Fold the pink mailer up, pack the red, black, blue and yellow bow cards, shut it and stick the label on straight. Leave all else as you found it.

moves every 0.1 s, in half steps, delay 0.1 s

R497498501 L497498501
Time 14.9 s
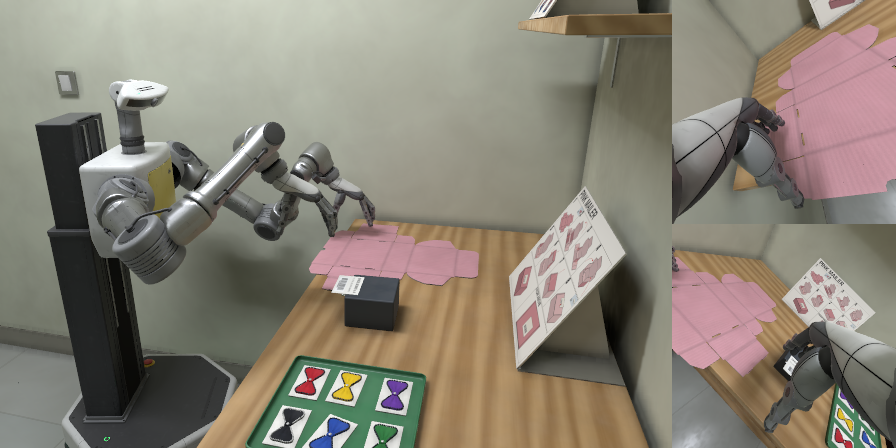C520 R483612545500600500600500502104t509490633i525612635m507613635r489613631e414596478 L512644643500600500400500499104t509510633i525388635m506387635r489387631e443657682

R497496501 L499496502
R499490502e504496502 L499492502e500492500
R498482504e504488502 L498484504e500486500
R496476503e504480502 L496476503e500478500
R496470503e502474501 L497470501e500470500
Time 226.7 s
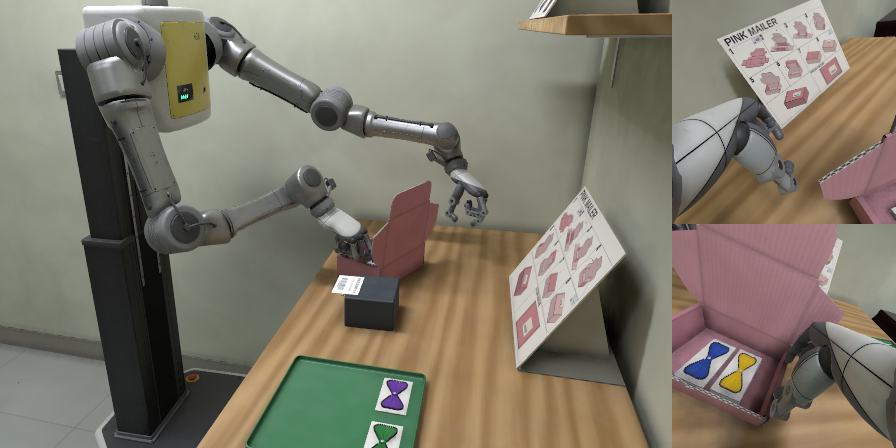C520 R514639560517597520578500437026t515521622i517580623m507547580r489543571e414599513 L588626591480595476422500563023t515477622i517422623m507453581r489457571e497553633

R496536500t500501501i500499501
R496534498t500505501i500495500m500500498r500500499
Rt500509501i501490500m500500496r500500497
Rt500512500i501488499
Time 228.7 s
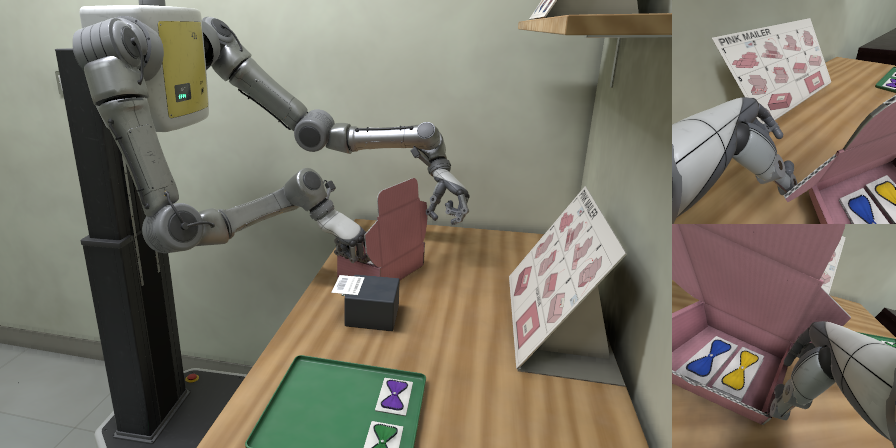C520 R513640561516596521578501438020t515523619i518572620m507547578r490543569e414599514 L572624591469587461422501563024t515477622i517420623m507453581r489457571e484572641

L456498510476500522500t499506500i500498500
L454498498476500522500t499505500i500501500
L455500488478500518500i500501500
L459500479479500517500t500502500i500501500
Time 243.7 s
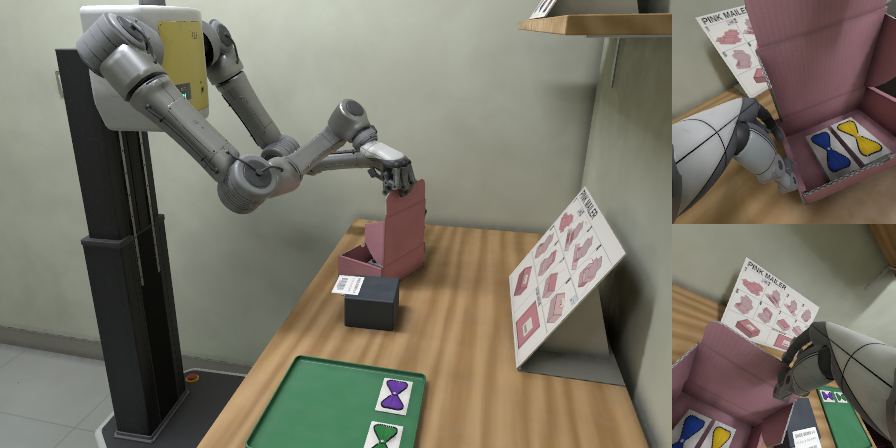C520 R539598562518597486576477439000t519543621i523558622m507547573r489544565e454578521 L548640601478593472422500562018t516474619i518427620m507453578r489457570e457593657

R482508516475498468500t502516494i501485492m500500497r500501497
R483510512475498468500t502516493m500500497
R483512512474500470500t502516493m500501497r500501498
R486516511474500470500t502516493i503485491
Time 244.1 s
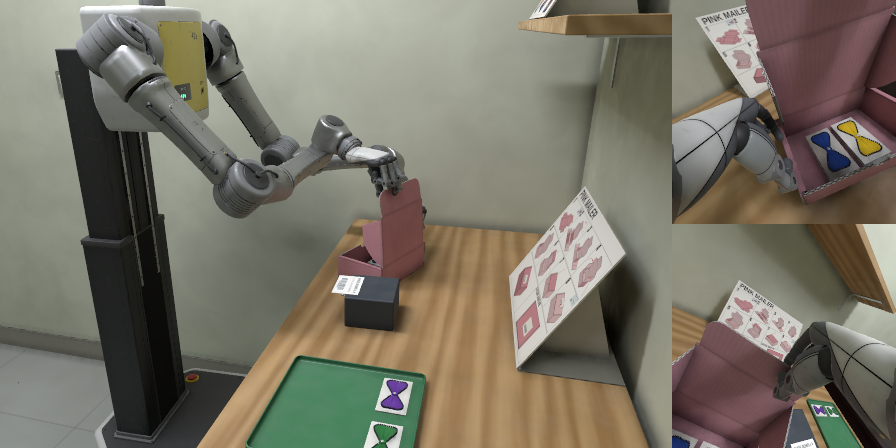C520 R535598565538587470568451446000t518543621i519558623m507547569r489545562e452580521 L548640601478593472422500562018t516474619i518427620m507453578r489457570e458593657

R487520509475500468500t501516493m500501499r500502499
R489526508477498469500t501516493
R493530506476500471500t502515494i503483490
R499536502474500470500t501514495
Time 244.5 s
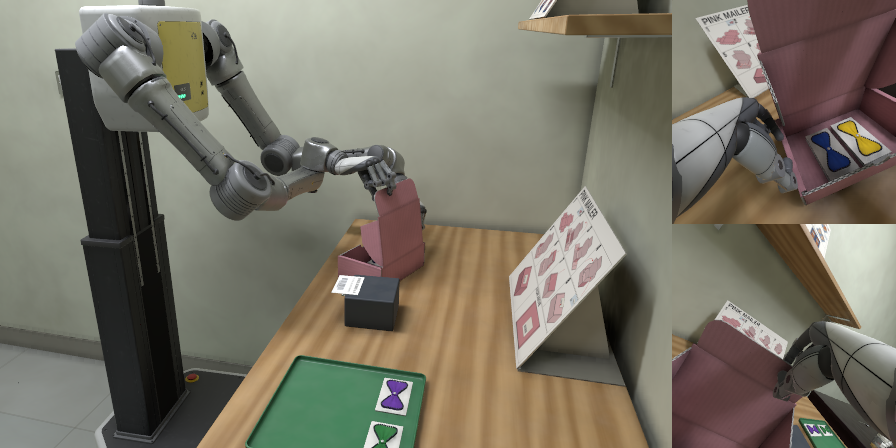C520 R532599567556571456555429456000t519544620i520561623m507548568r489547560e450582523 L548640601478594472422501562018t516473619i518426620m507453578r489457570e458593657

R504542497474500470500t501512496e485514522
R511546492476498471500t501513495i504482490e483516523
R514546489477498474500t501513494e490510526
R515540487478498476500t501513494i503484492
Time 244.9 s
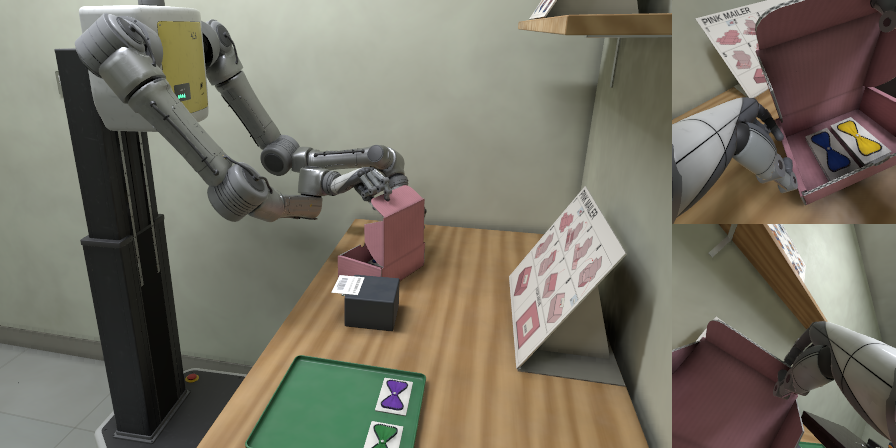C520 R533604566569549446538413469000t519545620i519560622m507548568r489547560e448584528 L548640601478594472422501562018t516473619i518426620m507453578r489457570e458593657

R515536487483500481500t501512495i503486493
R512524488491500487500t500505498i501493497
R507512494497500496500t500500499i498499499
R504502497504500506500
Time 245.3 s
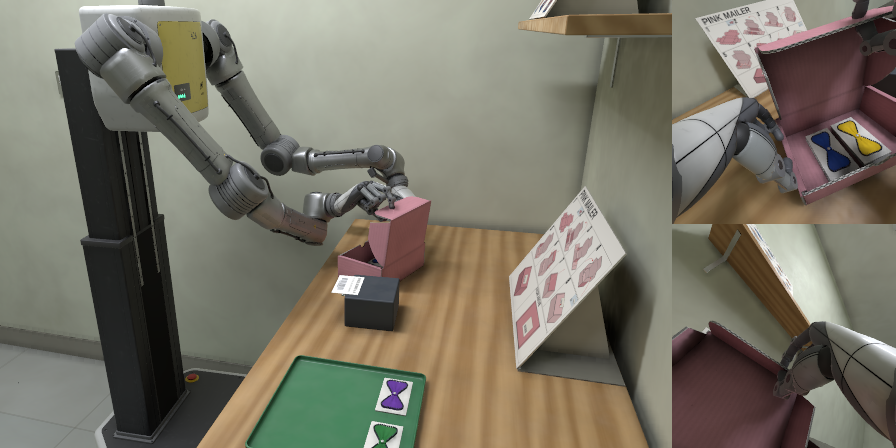C520 R535608565574533442526406479000t519545621i521562623m507548568r489547560e448584532 L548640601478593472422500562018t516474619i518426620m507453578r489457570e458593657

R499494497509500513500
R493486501512500517500
R489484506514500518500t500499500i500499499
R488484507516502518500t499494500i500503499
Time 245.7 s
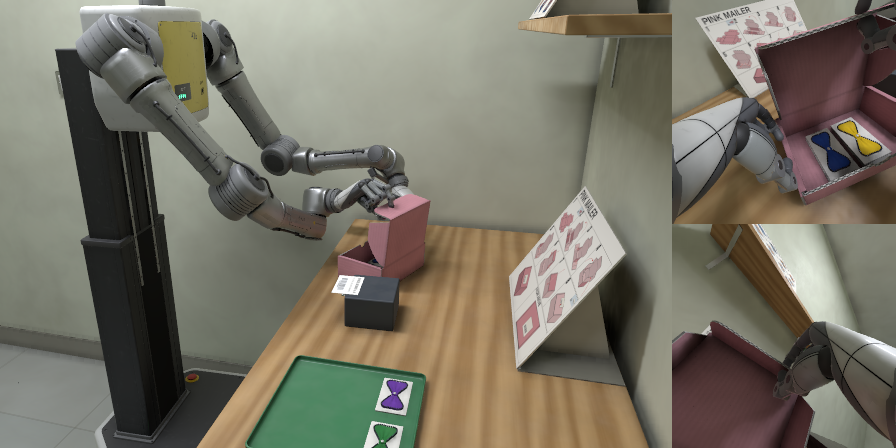C520 R534607566571543444534410474000t519544620i519562623m507548568r489547560e448584528 L548640601478593472422500562018t516474619i518427620m507453578r489457570e458593657

R488482507515502520500t499494501i500502500m500499504r500498503
R487476509517500521500t499494501i499505501r500498504
R486470511518500524500t499496501i499505501m500499506r500499505
R487462509521500525500t499493501i499507501m500500506r500499506e504496491
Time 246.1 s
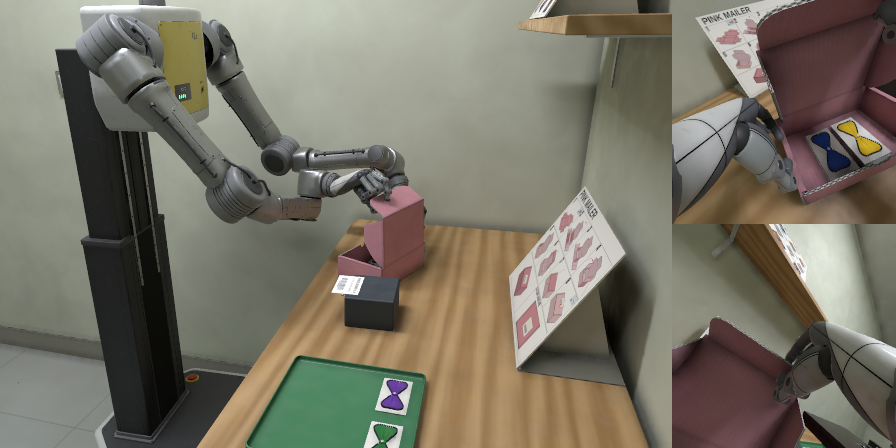C520 R531603568564559450546419464003t518538621i518567623m507547572r489545564e447585526 L548640601478593472422500562018t516474619i518427620m507453578r489457570e458593657

R490458507524500529500t499496501i499502501m500500506r500499505
R500452500523500531500t499494500i500503500m500500505r500499504
R511448492523500531500t500497500i500501500
R518444484523502531500t499495501i499504500r500500502
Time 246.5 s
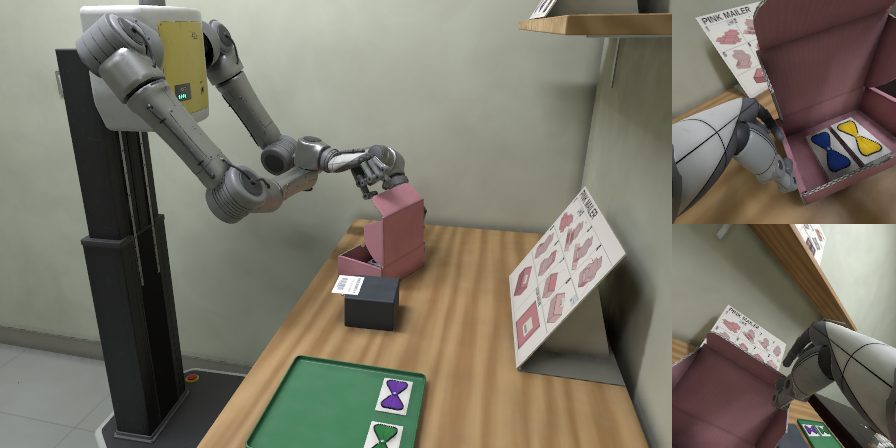C520 R529594569549578461561437452012t517531622i518572624m507547579r489544570e448583525 L548640601478593472422500562018t516474619i518427620m507453578r489457570e458593657

R522444482524502529500t499493501i499506500
R517460488517500521500t499493500m500500501e523482502
hold
R504496497i500501500
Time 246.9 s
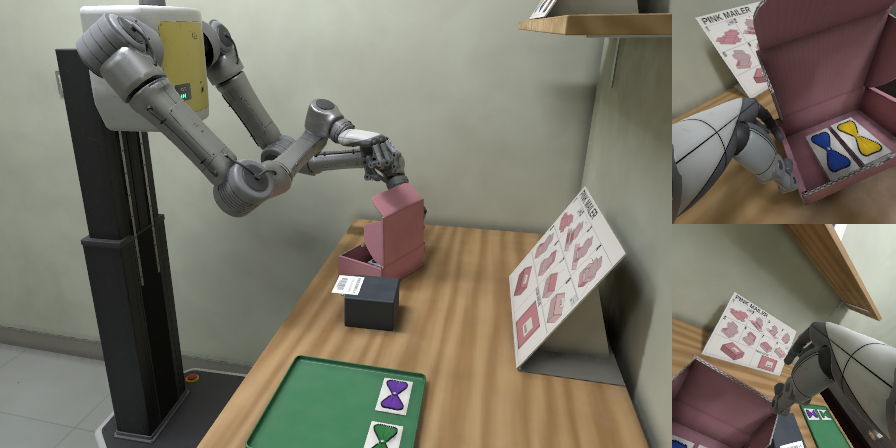C520 R532586567534590473571457444022t515524622i517578624m507547580r489544571e452580526 L548640601478593472422500562018t516474619i518427620m507453578r489457570e458593657

hold
hold
hold
R501502498
R500502496
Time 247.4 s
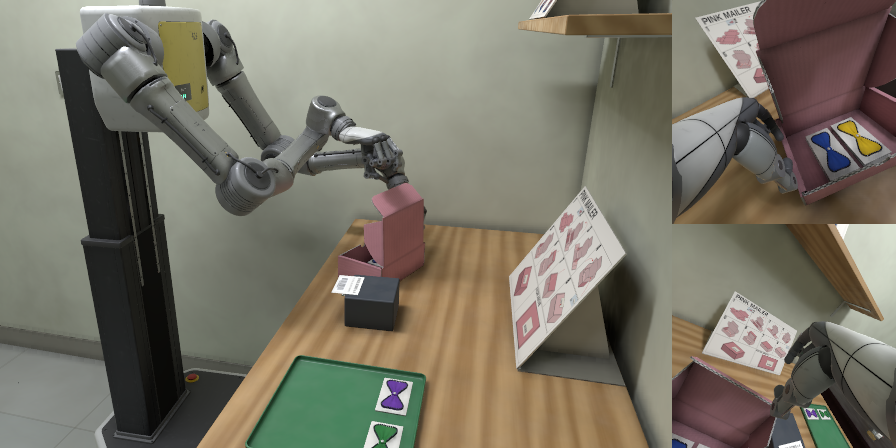C520 R532585567534590473571456444024t515523622i517578624m507547580r489544571e452580526 L548640601478593472422500562018t516474619i518427620m507453578r489457570e457593657

hold
hold
hold
R523522484508500511500
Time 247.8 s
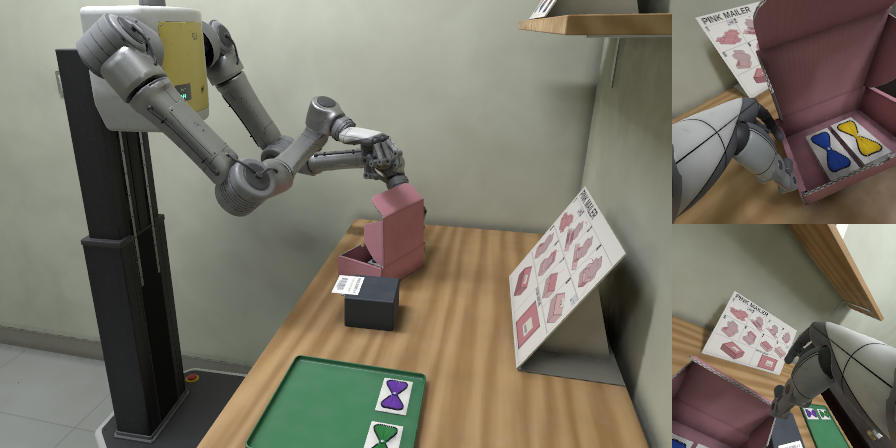C520 R532585567534590473571456444024t515523622i517578624m507547580r489544571e452580525 L548640601478593472422500562018t516474619i518427620m507453578r489457570e457593657

R540542470516500518500
R541556469518500522500
R524558482516500518500
R493550506
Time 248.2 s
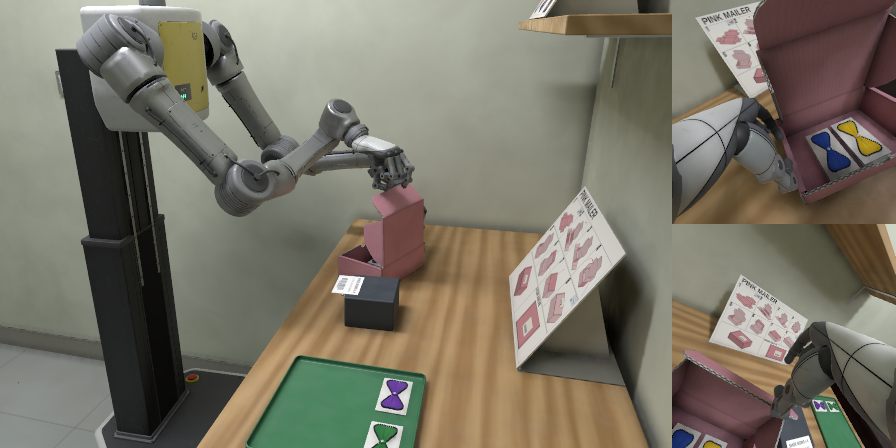C520 R538596563522596482575472440024t515523622i517578624m507547580r489544571e451581525 L548640601478593472422500562018t516474619i518427620m507453578r489457570e457593657

R468542527e478518510
R451542539497500496500
R447546543494500493500
R447556543492500489500
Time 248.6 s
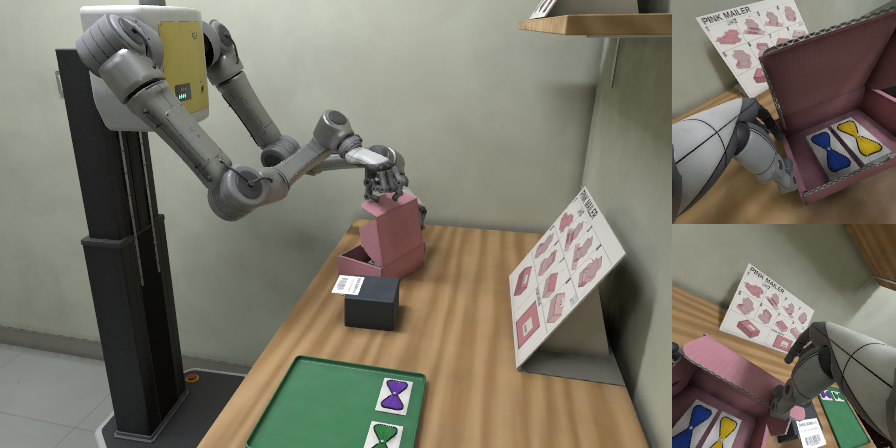C520 R530604569523596482575471440023t515523622i517578624m507547580r489544571e446586528 L548640601478593472422500562018t516474619i518427620m507453578r489457570e457593657

R451562539491500487500
R461568531487500485500t500499501
R471568524485500484500e475516510
R482562514486500482500t500498501
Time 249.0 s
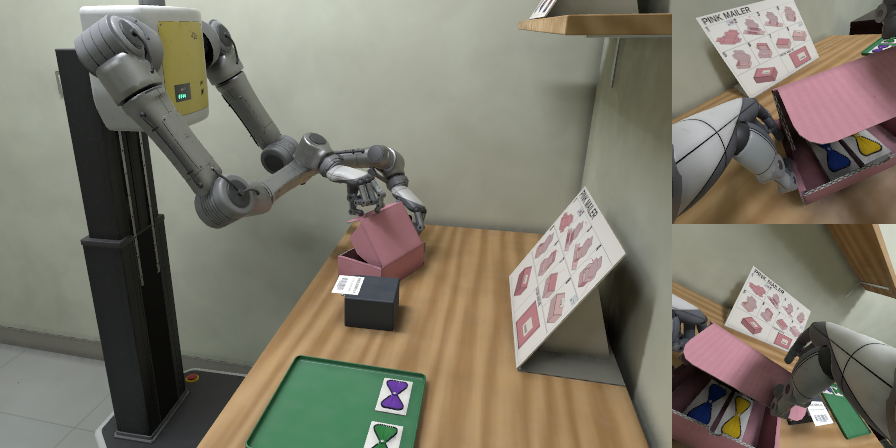C520 R521616576533591474571458443023t515524622i517578624m507547580r489544571e438591531 L548640601478593472422500562018t516474619i518426620m507453578r489457570e458593657

R492554507486498482500
R500546500488500483500t500499501
R503538495487500485500
R505532494490500489500
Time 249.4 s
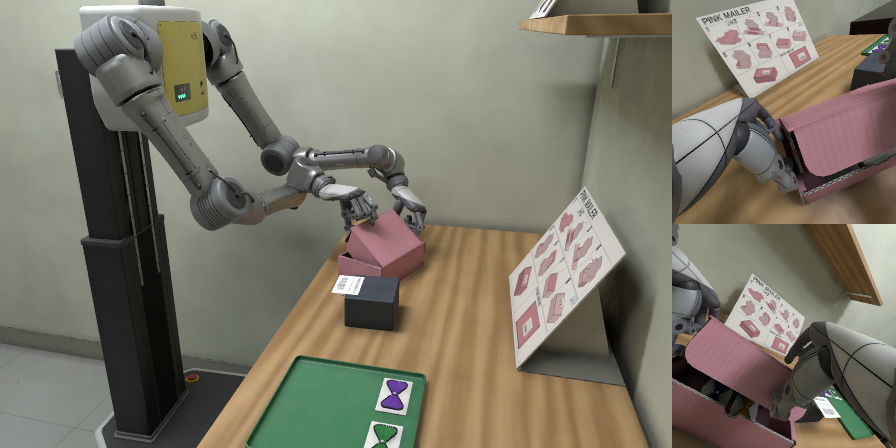C520 R520625577543584466566445448025t515521622i517578624m507547580r489544571e436592533 L548640601478593472422501562018t516473619i518426620m507453578r489457570e458593657

R504530495493500492500
R502530496t500501501
R501528498t500502501
R499526497
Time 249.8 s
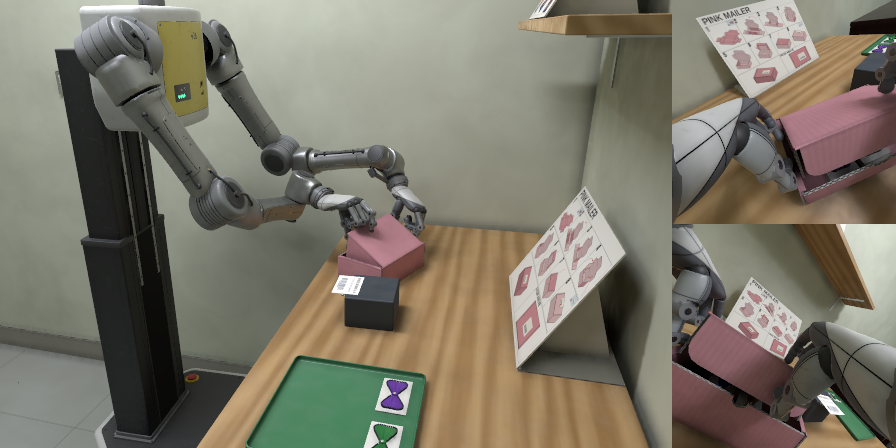C520 R519630578546581464564441450025t515521623i517578624m507546579r489544571e435593535 L548640601478593472422501562018t516473619i518426620m507453578r489457570e458593657

R498526499503500504500t500501500i500501500m500501502
R497524501506500507500t500501500
R495522502508500511500i500502500
R489520506513500515500t500499500i500503500e495504497
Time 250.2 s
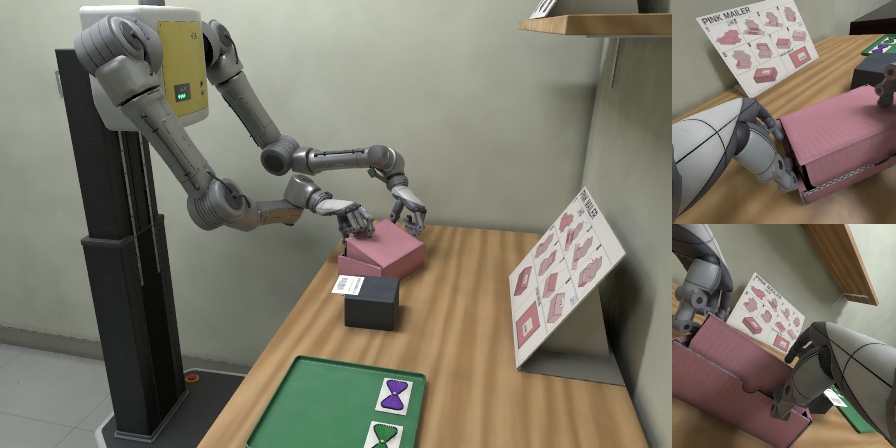C520 R518634579543584466566445448025t515522623i517580624m507547579r489544571e433594536 L548640601478593472422501562018t516473619i518426620m507453578r489457570e458593657

R482518509516500518500i500501500m500501502
R482516511517500521500t499496501i499503502
R483516512517500521500t499498500i499500500
R489514510514500518500t499496502i499502502m500499499
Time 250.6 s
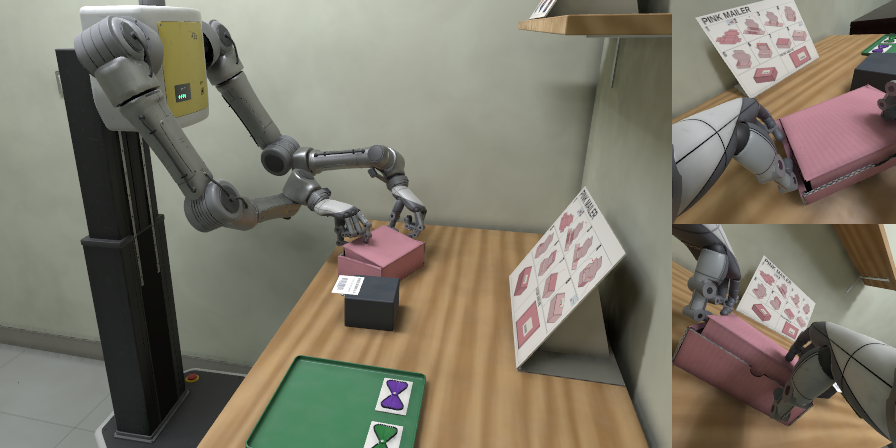C520 R514638582531592476572461443032t514519623i516586625m507548581r489544571e431595536 L548640601478593472422500562018t516474619i518427620m507453578r489457570e458593657

R492512507511500514500i500501502
R496514503507500510500
R498512499i501499501
R501508498i501498501
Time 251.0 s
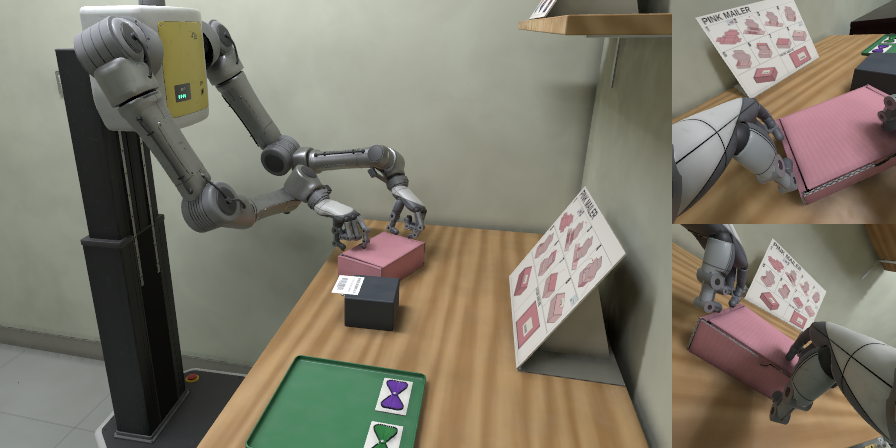C520 R512640583524595481575469441035t514516625i516588627m507547580r489544571e430595537 L548640601478593472422500562018t516474619i518427620m507453578r489457570e458593657

Ri501497500
hold
hold
R493462497i500498500 L493484506
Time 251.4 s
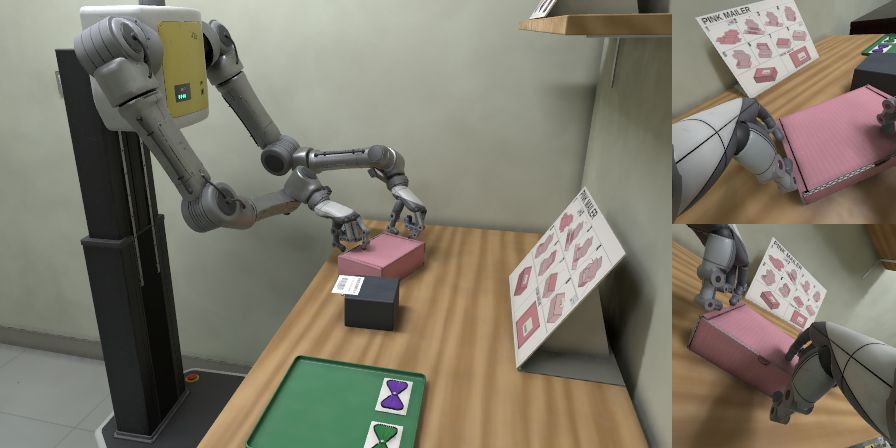C520 R512641583524595481575469441035t514516625i517586627m507547580r489544571e430595537 L548640601478593472422500562018t516474619i518427620m507453578r489457570e458593657

R483422494e503500479 L493440514
R468402487i500500499e499500473 L500402529
R457408484e496500476 L500394542t500501500i500499500m500500502r500500501
R464442488 L497428530t500501500
